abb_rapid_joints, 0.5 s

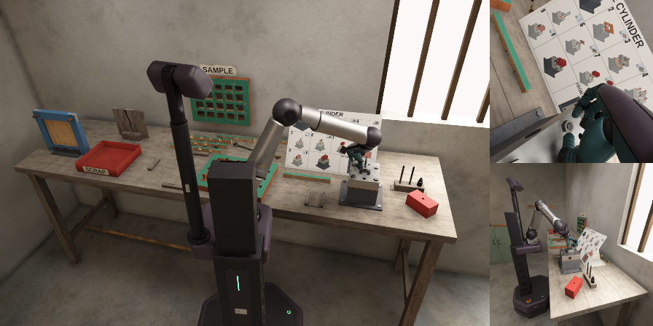R joints 57 33 -19 82 53 70 -118, 350 -453 140, 7 -16 -98, 93 36 1, 14, tips 17 27 106, 17 67 108, 7 44 74, -10 40 66, -21 39 60. Torso joints 593. Base. Camera -972 -184 1055, 81 13 -57, 12 -99 -5
MoveAbsJ [56.7,32.9,-19.2,81.8,52.7,69.7,-118.0], vmax, fine, tool0;
g_MoveTo 14.1;
Set_thumb [16.8,26.5,106.4];
Set_index [17.2,67.3,107.8];
Set_middle [6.5,43.9,74.4];
Set_ring [-9.8,40.2,66.0];
Set_little [-21.3,38.9,59.6];
Set_torso [593.3];
Set_base [0.0,0.0,0.0];

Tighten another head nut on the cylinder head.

MoveAbsJ [56.9,33.3,-19.0,82.2,52.9,69.1,-118.6], vmax, fine, tool0;
g_MoveTo 8.9;
Set_thumb [17.8,31.5,106.3];
Set_index [18.2,62.3,107.8];
Set_middle [6.5,44.0,73.7];
Set_ring [-9.9,40.6,65.4];
Set_little [-20.7,39.3,59.8];
Set_base [0.1,0.0,0.0];
